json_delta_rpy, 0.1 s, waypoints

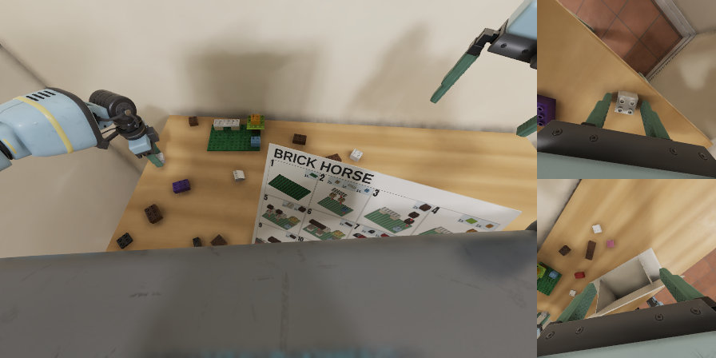R 400 -340 352, 0 0 -100, -65 -76 0, 110. L 589 357 21, 1 -1 -100, 93 36 0, 51. Base. Head -3 60. Camera 182 -3 549, 50 -3 -87, -5 -100 0

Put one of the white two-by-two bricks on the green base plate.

{"right": {"position": {"x": -0.2, "y": 0.7, "z": -0.3}}, "left": {"position": {"x": 0.1, "y": 0.6, "z": 0.1}, "rotation": {"roll": -0.2, "pitch": -0.1, "yaw": -0.5}, "grip": 0.05}, "base": {"forward": -0.4, "left": 0.7, "turn_left": 0.0}, "head": {"pan": 0.3, "tilt": -0.3}}
